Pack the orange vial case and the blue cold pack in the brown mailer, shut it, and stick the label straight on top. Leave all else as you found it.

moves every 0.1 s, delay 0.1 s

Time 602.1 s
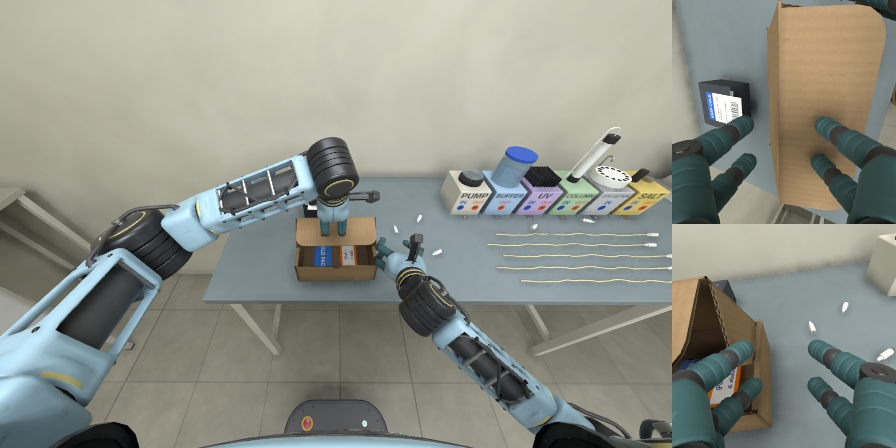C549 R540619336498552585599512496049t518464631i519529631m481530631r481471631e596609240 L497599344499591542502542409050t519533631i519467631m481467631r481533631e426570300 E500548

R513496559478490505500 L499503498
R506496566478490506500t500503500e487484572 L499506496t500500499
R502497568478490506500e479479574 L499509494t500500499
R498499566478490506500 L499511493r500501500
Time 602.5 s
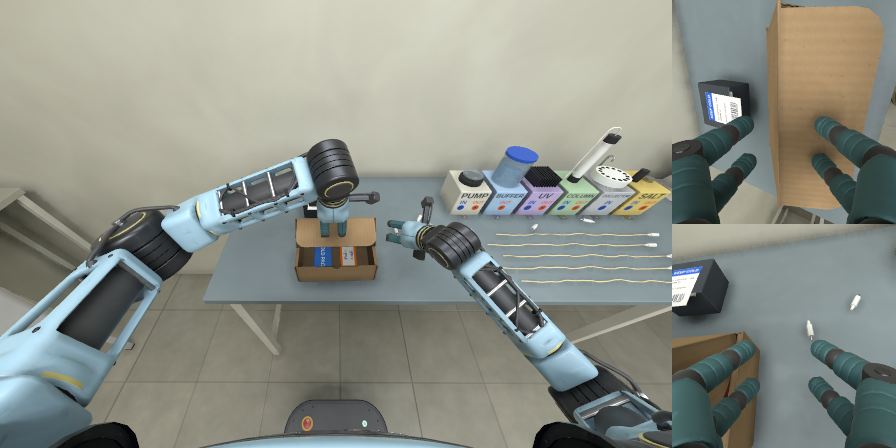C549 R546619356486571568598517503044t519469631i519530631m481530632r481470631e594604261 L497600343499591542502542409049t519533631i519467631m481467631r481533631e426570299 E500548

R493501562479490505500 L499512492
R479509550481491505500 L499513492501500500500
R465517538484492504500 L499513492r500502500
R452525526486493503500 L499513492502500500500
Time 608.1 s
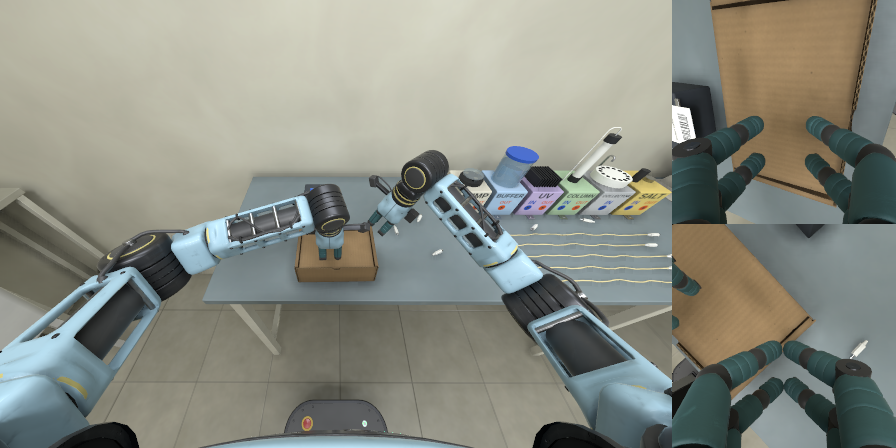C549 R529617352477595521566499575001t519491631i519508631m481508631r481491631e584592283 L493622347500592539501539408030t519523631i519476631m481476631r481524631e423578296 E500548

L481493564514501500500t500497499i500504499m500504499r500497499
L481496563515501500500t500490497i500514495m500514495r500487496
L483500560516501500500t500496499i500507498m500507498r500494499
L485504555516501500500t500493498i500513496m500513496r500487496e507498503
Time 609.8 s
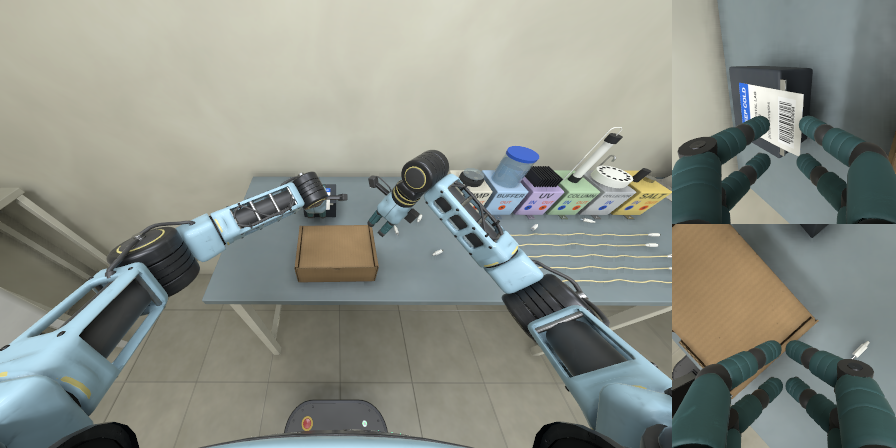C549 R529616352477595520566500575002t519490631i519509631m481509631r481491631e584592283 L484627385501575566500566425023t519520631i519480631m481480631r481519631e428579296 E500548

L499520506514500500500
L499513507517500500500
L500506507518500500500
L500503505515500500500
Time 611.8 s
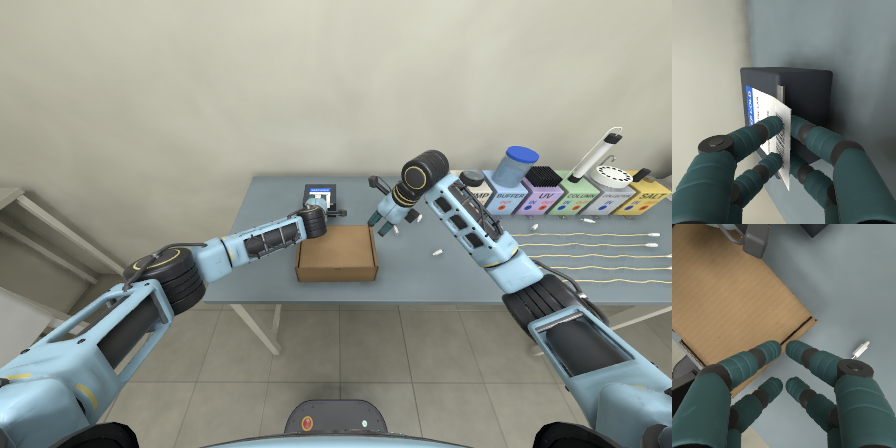C549 R529616352477595520566500575002t519490631i519509631m481509631r481491631e584592283 L484634390501554584499584446000t519507631i519492631m481492631r481508631e429586293 E500548

Lt500474482i500539469m500538469r500463470
Li500538470m500537470r500464472
Lt500476484m500537471r500466473
hold
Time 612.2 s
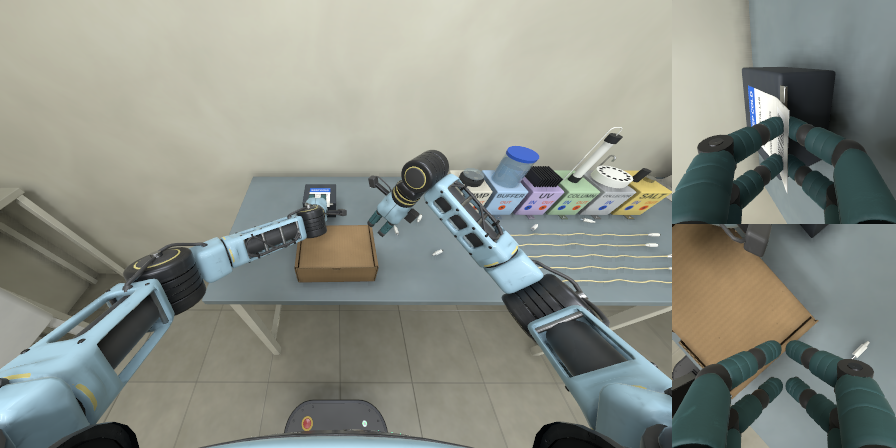C549 R529616352477595520566500575002t519490631i519509631m481509631r481491631e584592283 L484634390501554584499584446000t519504629i519494630m481494630r481504629e429585293 E500548

hold
L499498494
L499495491e495496501
L499490486
L499484480500500499500
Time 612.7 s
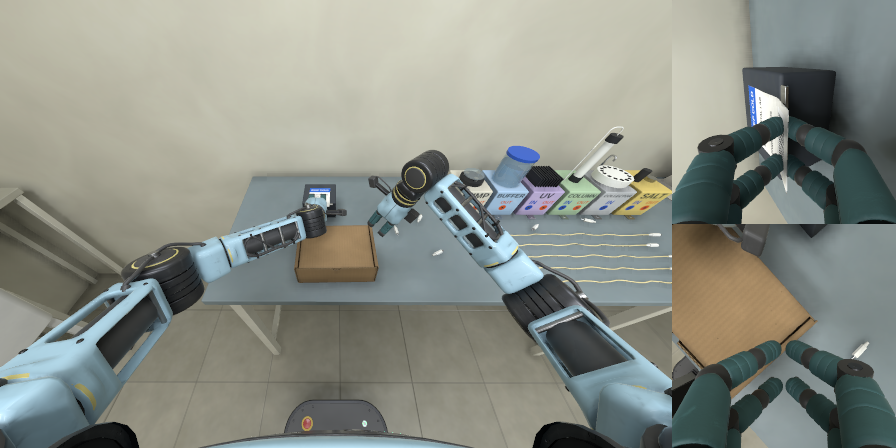C549 R529617351477595520566500575002t519490631i519509631m481509631r481491631e584592282 L484633388501554584499584446000t519504629i519494630m481494630r481504629e427585292 E500548

L499477478502500499500
L499473479503499500500t499478486
L500469477505499500500
L502467472506499500500
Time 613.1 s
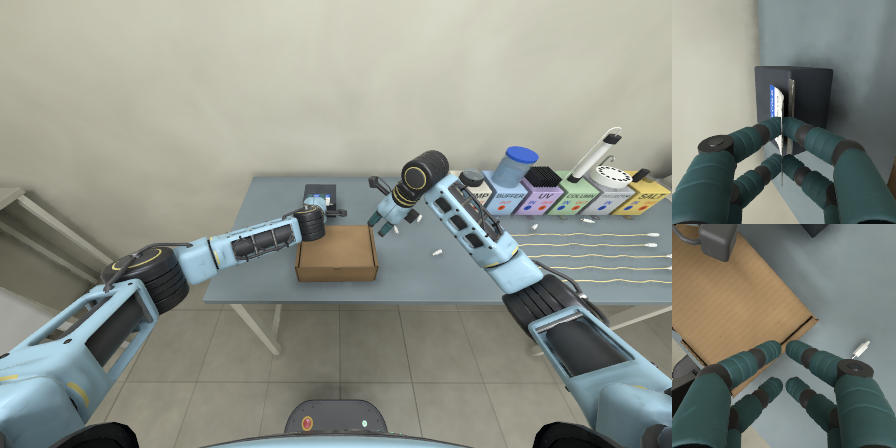C549 R529617352477595520566500575002t519490631i519509631m481509631r481491631e584592283 L484624382501552586500586448000t519504629i519494630m481494630r481504629e421584292 E500548

R499499500 L504468463506499500500e482496496
R497498501 L505470454507499500500e484498495
R492497504 L508476446506499500500e488501494
R486497509500501500500 L512482442505500500500e493505494
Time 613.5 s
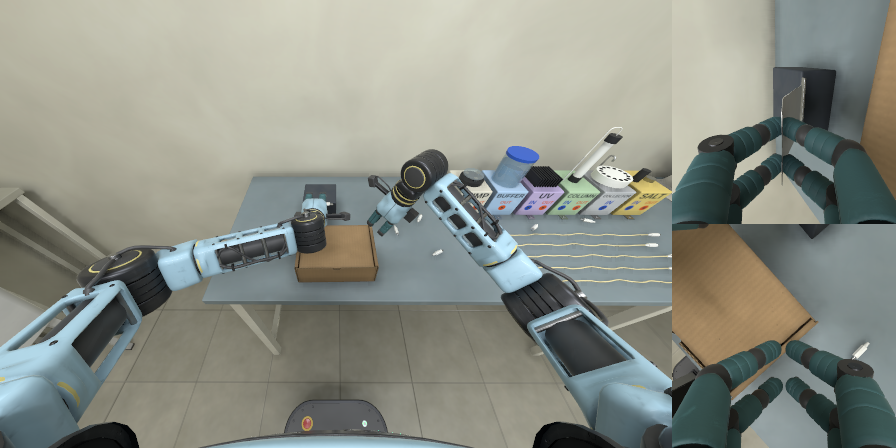C549 R528616353477595520566500575002t519490631i519509631m481509631r481491631e583591284 L486614368500545589500589455000t519504629i519494630m481494630r481504629e414583290 E500548

R481496514 L516490440504500500500e501510495
R477496517 L519496441e508513496
R476495518 L523501445e516515498
R476495517501501500500 L525503450e522515499
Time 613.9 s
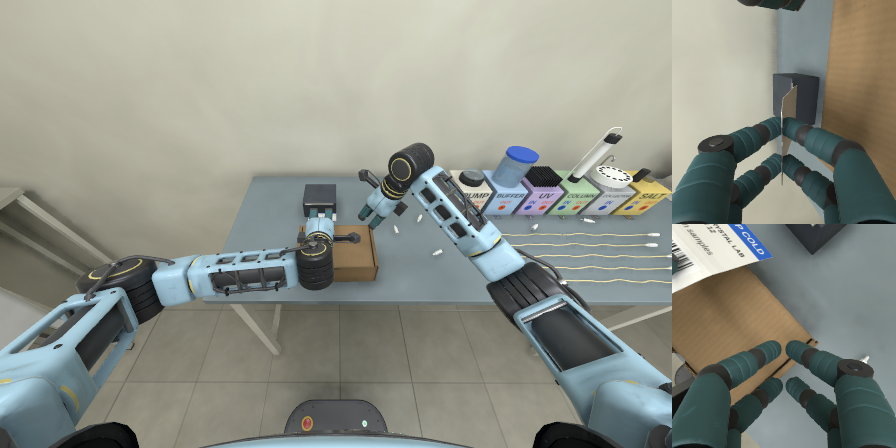C549 R521615358477595520566500575002t519490631i519509631m481509631r481491631e576589289 L492612348501542591500591458000t519504629i519494630m481494630r481504629e416587289 E500548

R480495514 L525505460e524513501
R484495511501501500500 L521504470
R490497506 L514502482
R495498503 L507501491
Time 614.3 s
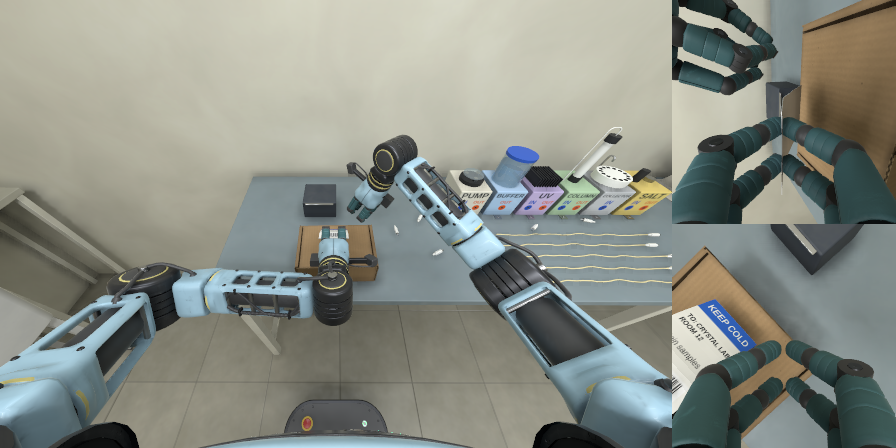C549 R515614363477595521567500574002t519490631i519509631m481509631r481491631e570586292 L499613337501542591500591458000t519504629i519494630m481494630r481504629e422590289 E500548

hold
hold
hold
hold
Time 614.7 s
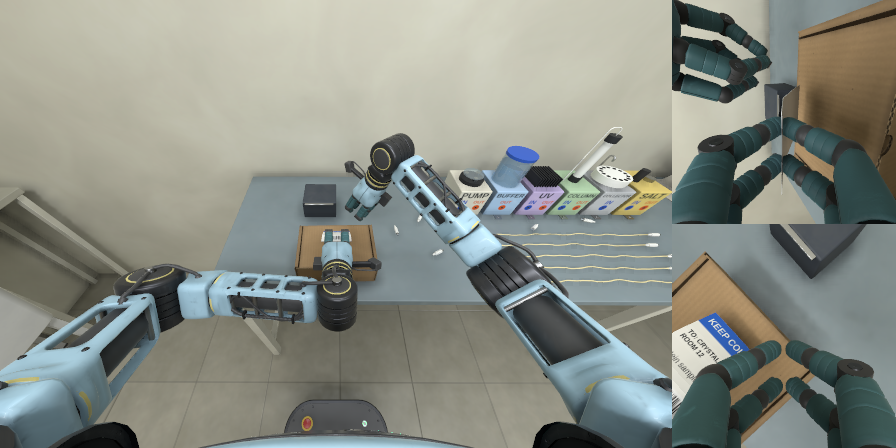C549 R515614363477595521567500574002t519490631i519509631m481509631r481491631e570586292 L499613337500542591500591458000t519504629i519494630m481494630r481504629e423591289 E500548

hold
hold
L500499500t500479487i500537469m500537470r500468475
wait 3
R486504497 L500508502500498500500t500481489i500535473m500534474r500470478
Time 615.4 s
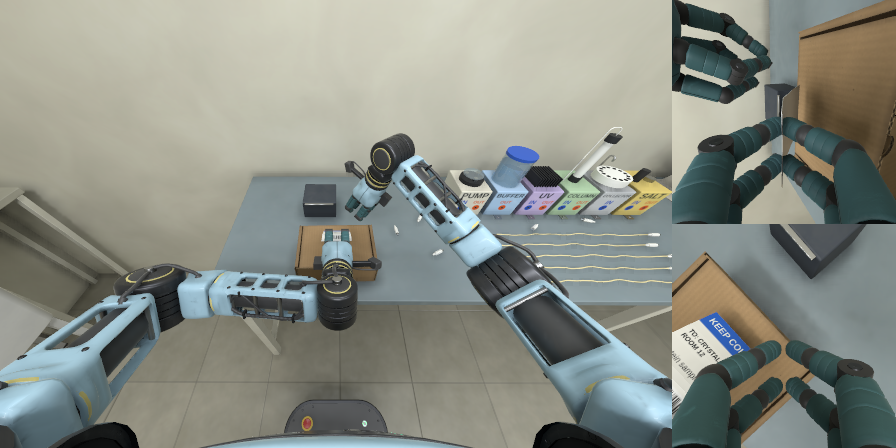C549 R515614363477595521567500574002t519490631i519509631m481509631r481491631e570586292 L499613337500542591500591458000t519504629i519494630m481494630r481504629e423591289 E500548

R473509496500499500500 L500516504500497500500t500486493i500528481m500528482r500477486
R460515494 L500523504t500491496i500521487m500521488r500485491
R456519494 L499524503t500494498i500517491m500516491r500489494
R461521494 L499523501t500496499i500514493m500513493r500492496
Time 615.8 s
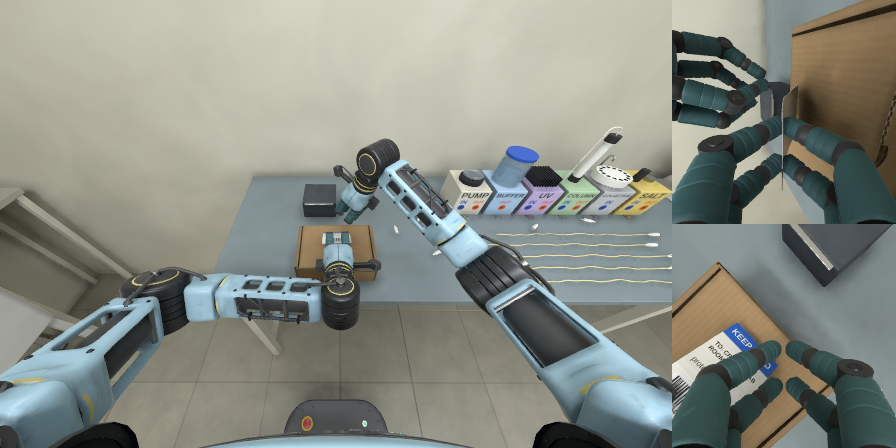C549 R504618362477595520566500575002t519490631i519509631m481509631r481491631e563586293 L499619339498542591501591458000t519505630i519494630m481494630r481505629e424593288 E500548

R469522495 L500520500t500497500i500509496m500509496r500495498
R482521496 L500515499t500499499i500503498m500503498r500498499e501502498
R492519497 L501510499t500500499i500499500m500499500r500501500
R498518498 Lt500502499i500497500m500497500r500502500
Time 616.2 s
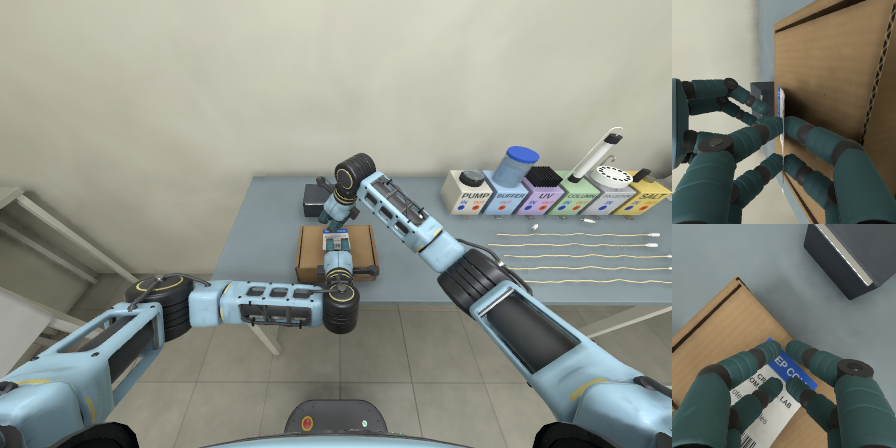C549 R496626361477595520566500575002t519490631i519509631m481509631r481491631e557588292 L500626339498542591502591458000t519506630i519492630m481492630r481506630e425595286 E500548

R500516499 L501502499499500500500t500504500i500495500m500495500r500504500
R500511499 L500500499492500500500t500517500i500485500m500485500r500517500
L500500500484500500500t500520501r500520501
L500499501478500499500t500518500r500519500
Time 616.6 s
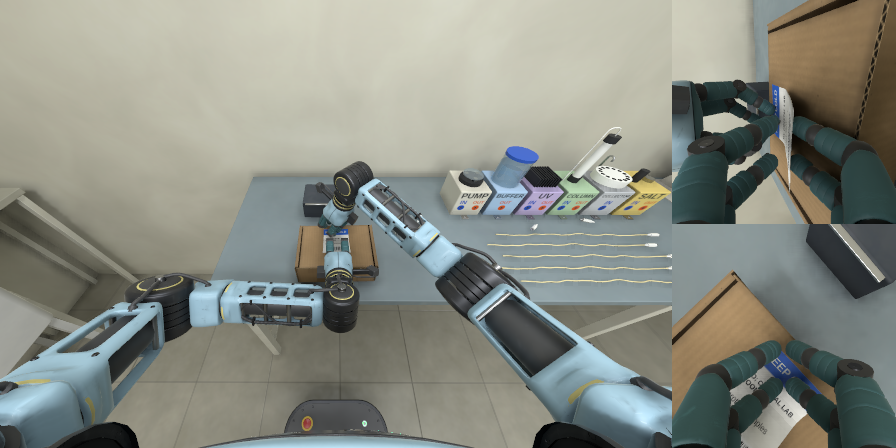C549 R496629362477595521566499575002t519490631i519509631m481509630r481491631e557589292 L499626340498549587501587451022t519521631i519481631m481481631r481519630e425594287 E500548

R501506499m500501501 L500499501476500499500t500511500m500496501r500513500
Rr500499501 L500499500475501499500e502492507
L501500499474501499500t499500500i500503500m500503500r500498500
Rm500503502 L501500498474501499500t500497500i500505499m500505499r500494500
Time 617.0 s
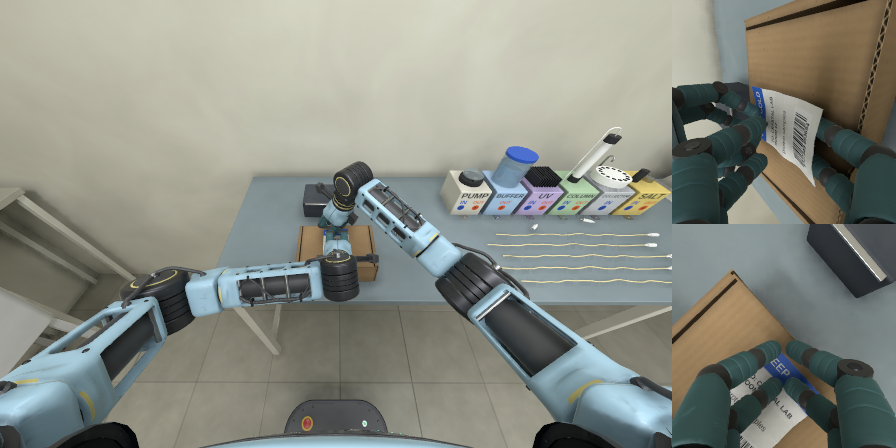C549 R496629361477595520566500575002t519490631i519509631m481508630r481491631e557589292 L499627340498571570502570429033t519527630i519478631m481478631r481527630e425592289 E500548

L501499496475500499500t500497500
Rm500504502r500499501 L501497492479500500500t500497500i500504500m500503499r500496500
L501498488484500500500t500498500i500504500m500503499r500497500
Rm500505502 L501498484
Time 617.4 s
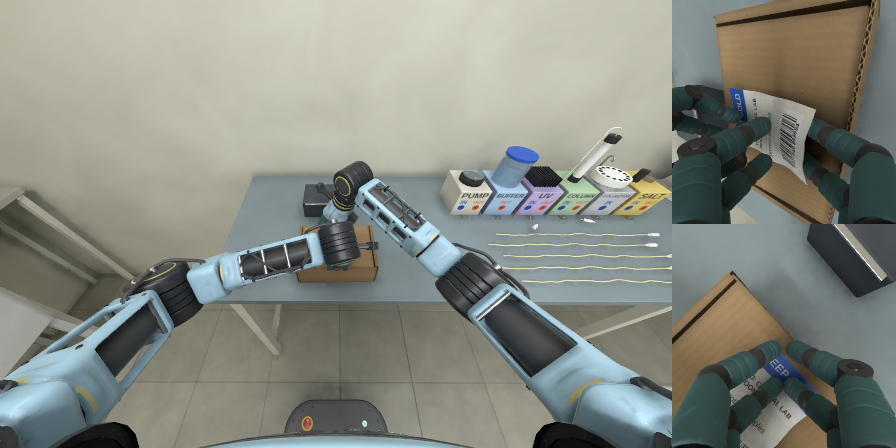C549 R496629361477595520566500575002t519490631i519509631m481507630r481491631e557589292 L500627339499586550502550414022t518521630i519483630m481482630r481517630e428591290 E500548

Rm500506502 L500498482t500502501i500494501m500495501r500507501
Rm500507503 L499498486
L499498491r500511502
Rm500507503r500500502 Lr500505500
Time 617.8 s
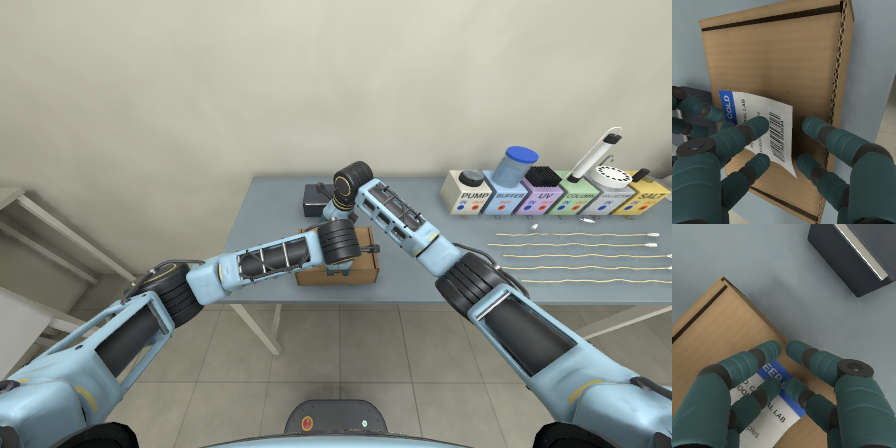C548 R496629362477595520566500575002t519490631i519509631m481508630r481490631e557589293 L500626334499588547502547412028t518523631i519478631m481479631r481522631e427591290 E500548

R501506501m500507503 Lr500501500
Lm500499500
Rm500507503
Rm500507503
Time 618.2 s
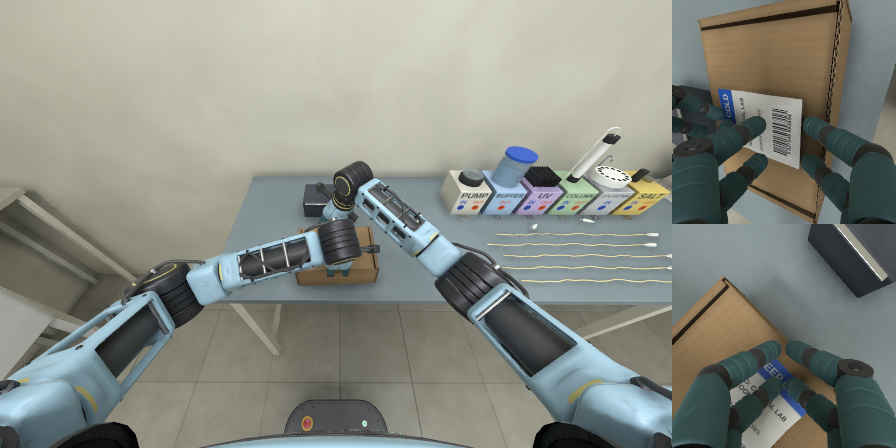C548 R496628362477595520566500575002t519490631i519509631m481509631r481491631e557589293 L500626335499588547502547412029t518523631i519477631m481477631r481523631e427591291 E500548

Rr500498501
Rm500508503 L501501501
L501501502
hold
Rr500498501
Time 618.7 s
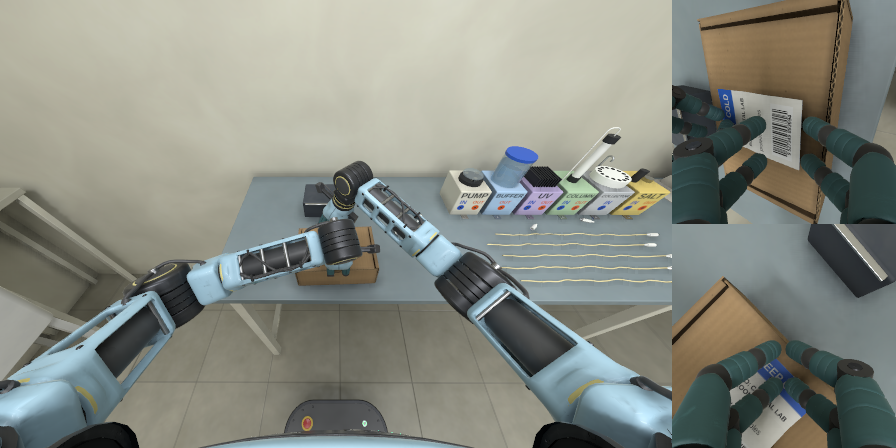C548 R496628362477595520566500575002t519490631i519509631m481508631r481491631e557589293 L500627335499588547502547412029t518523631i519477631m481477631r481523631e428591291 E500548

Rm500509503
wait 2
R500498501501499500500 L494495489502499500500t500510500i500490500m500490500r500510500
R499491498501498500500m500510503r500497501 L486490480504498500500e483499496
R499488482 L470485477506498500500
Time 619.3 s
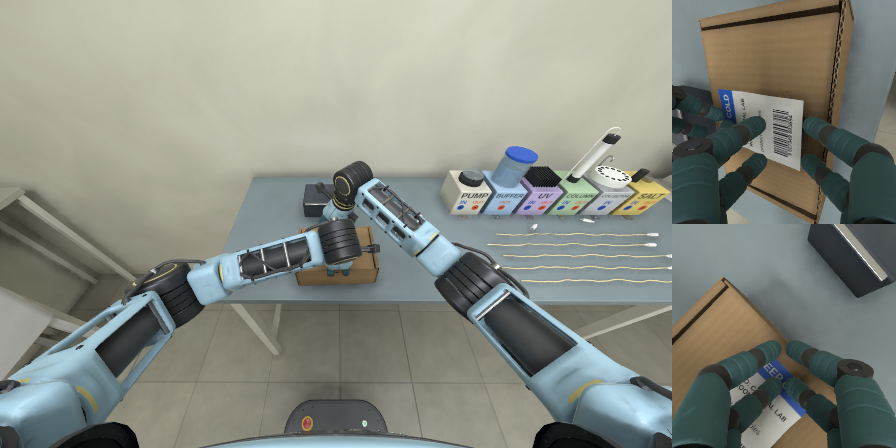C549 R496628362478595520566500575002t519490631i519509631m481510631r481490632e557589293 L499626333499588548503548412038t518528631i519473631m481473631r481527631e425592290 E500548

R500488464500498501500m500504501r500500499 L457482481507499500500
R501496459m500495498r500501499 L445481488507499501500i500498500
R501503467m500493498r500502499 L439481496507499501500
R501511482r500501500e509507494 L437482506507499501500
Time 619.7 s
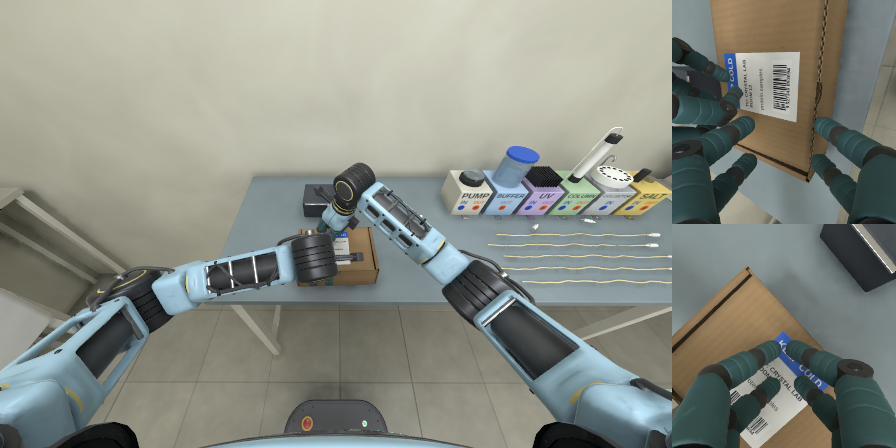C549 R496625351476595521565500576002t519490631i519509631m481514632r481490631e562594288 L484620327498584555504555417049t518533631i519468631m481468631r481533631e409589284 E500548

R501514493e505504497 L438484514507500501500
R501511498 L443486519507500501500e452475473
R501504499500500500500 L450487521508500501500e460476474
R501496498 L460489521508500501500
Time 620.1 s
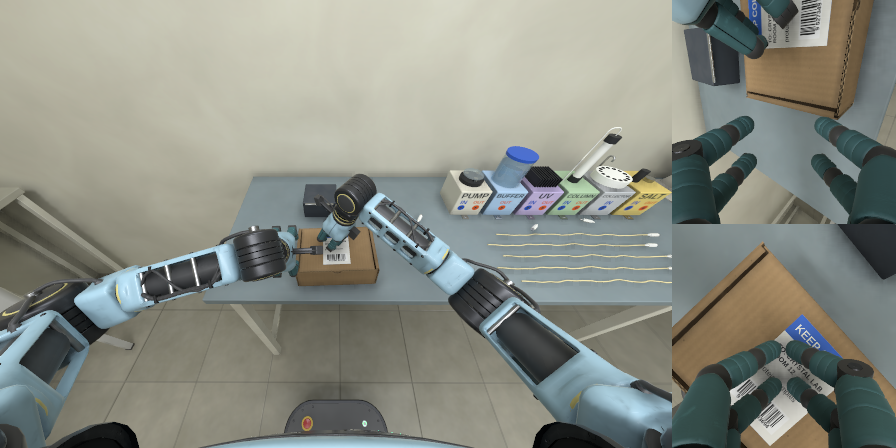C549 R496629349477595520565500576002t519490631i519509631m481510631r481490631e564595287 L464615333498579562504562421049t518533631i519467631m481467631r481533631e392582275 E500548

R501489496 L469492521508500501500
R501486486 L479495519507500501500
R502489475 L486497516507499501500
R502498471 L493498509
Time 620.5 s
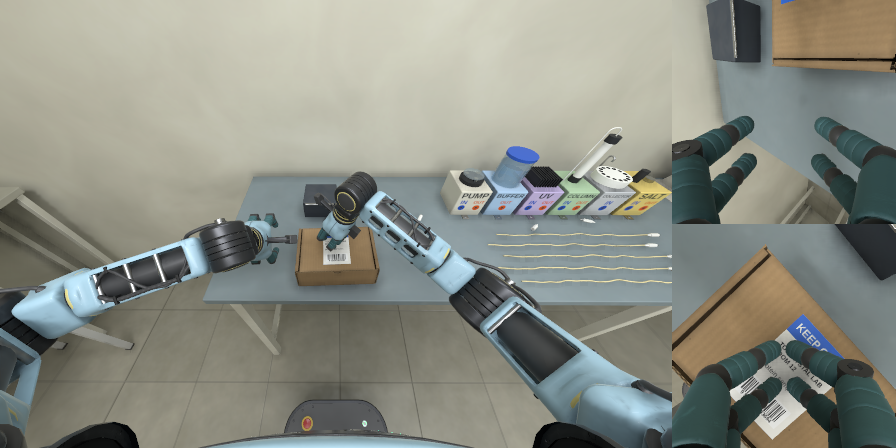C549 R496626346477595520565500576002t519490631i519509631m481510631r481490631e565596287 L454612340498573568503568427049t518533631i519467631m481467631r481533631e387578269 E500548

R502505476
R502512485 L500499500
R501515493 L500500500501500500500
R500512497
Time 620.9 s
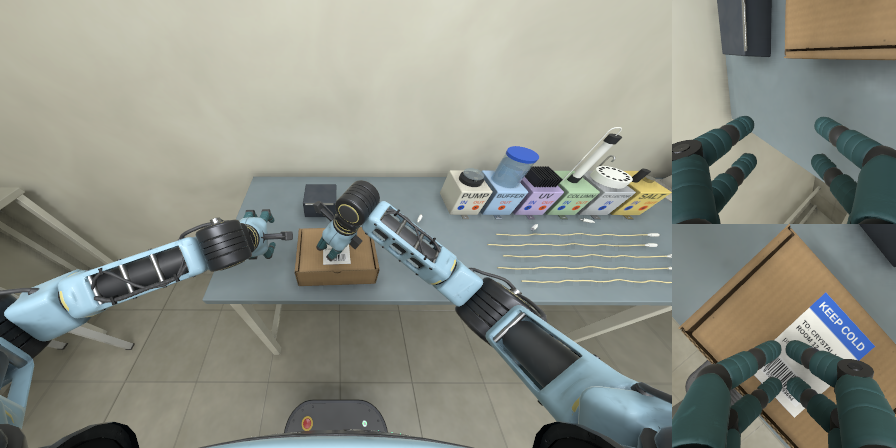C549 R496628340477595520565500576002t519490631i519509631m481510631r481490631e567599284 L452612342497571570503570429049t518533631i519467631m481467631r481533631e386578269 E500548

R500505499
R501495498
R502484499t500494500i500507500m500506500r500493500 L501499499
R511470500t500482500i500518500m500520500r500481500
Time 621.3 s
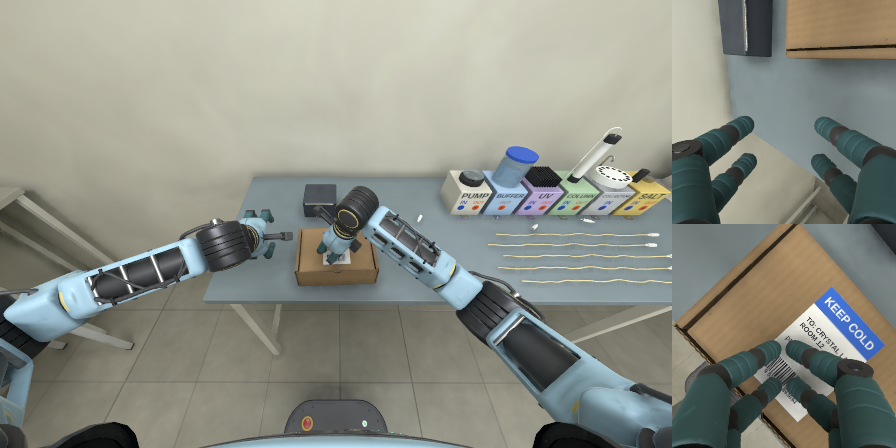C549 R496629339477595520565500576003t519490631i519509631m481510631r481490631e567599284 L452612342497571571503571429049t518533631i519467631m481467631r481533631e386578269 E500548

R523460501t500478500i500523500m500523500r500478500
R539458502m500517500
R550460503i500510500
R559464504e538485499
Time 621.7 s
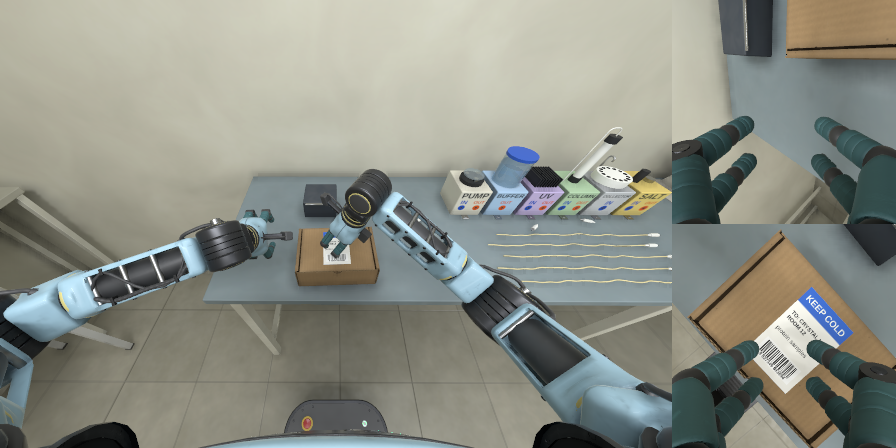C549 R505616340476595520565500576046t519468631i519531631m481531631r481469631e574595285 L453612342497571571504571429049t518533631i519467631m481467631r481533631e386578269 E500548

R563469504e546478497
R564475504e547478494
R559481503e543479491
R541487502e529485493
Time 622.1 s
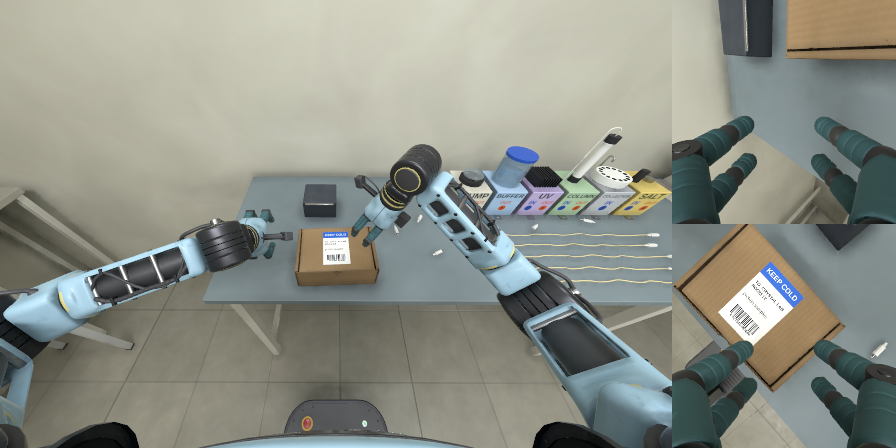C549 R525606341476595520565500576049t519467631i519533631m481533631r481467631e589589283 L452612342497571571503571429049t518533631i519467631m481467631r481533631e386578269 E500548

hold
R507498500
hold
hold
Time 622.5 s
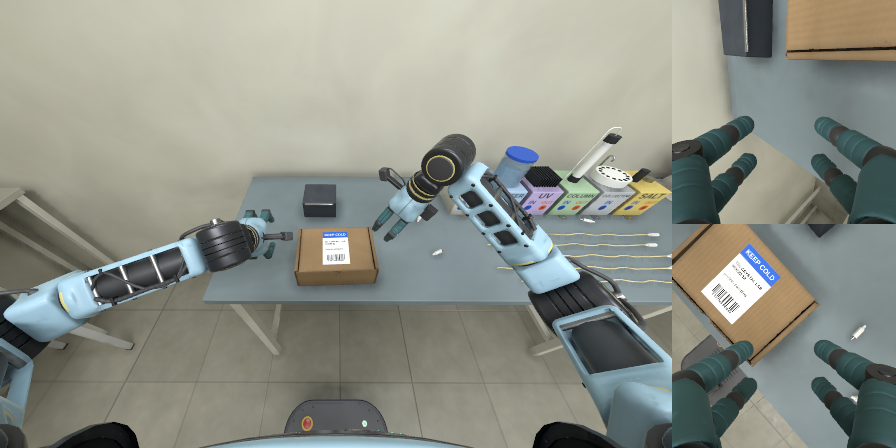C549 R532604342476595520565500576049t519467631i519533631m481533631r481467631e592587282 L452612342497571571503571429049t518533631i519467631m481467631r481533631e386578269 E500548

hold
hold
hold
R501499499 L500499497
hold
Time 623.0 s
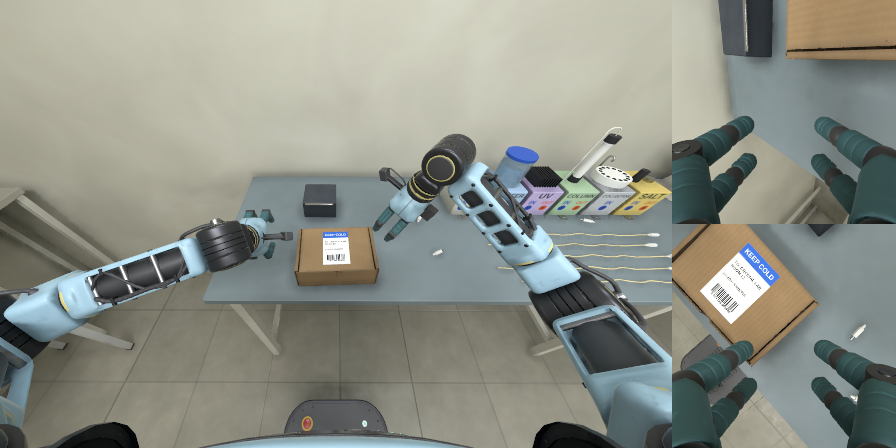C549 R532604342476595520565500576049t519467631i519533631m481533631r481467631e592587282 L452612342497571571503571429049t518533631i519467631m481467631r481533631e386578269 E500548

hold
hold
L501499499
hold
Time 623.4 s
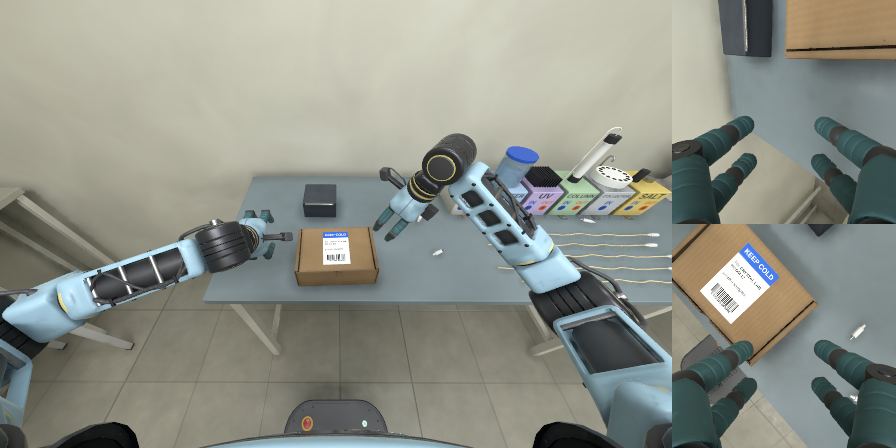C549 R533604342476595520565500576049t519467631i519533631m481533631r481467631e593587282 L452612342497571571503571429049t518533631i519467631m481467631r481533631e386578269 E500548

hold
hold
hold
hold
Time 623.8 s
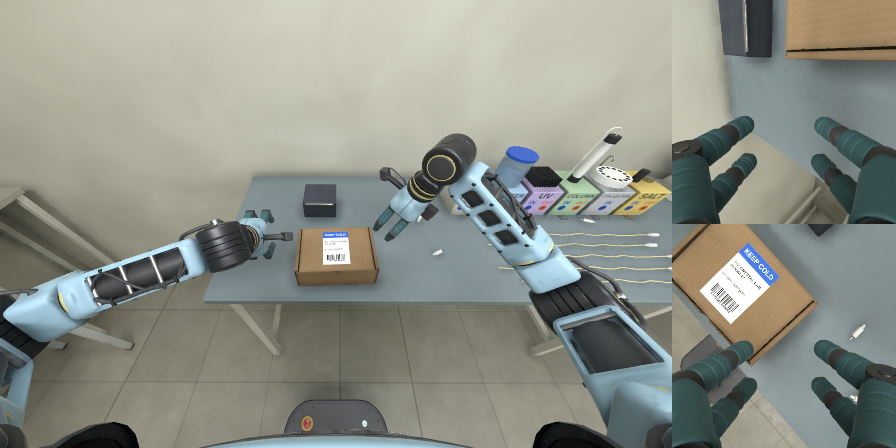C549 R533604342476595520565500576049t519467631i519533631m481533631r481467631e593587282 L453612342497571571503571429049t518533631i519467631m481467631r481533631e386578269 E500548

hold
hold
hold
hold
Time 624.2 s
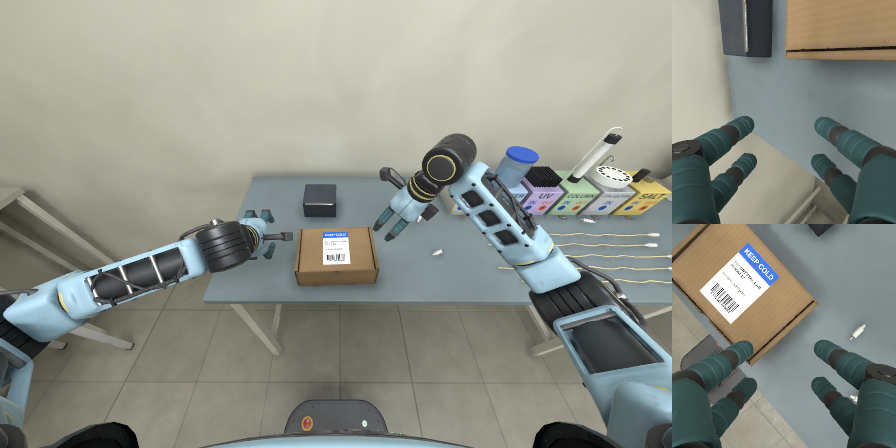C549 R533604342476595520565500576049t519467631i519533631m481533631r481467631e593587282 L453612342497571571503571429049t518533631i519467631m481467631r481533631e386578269 E500548

done
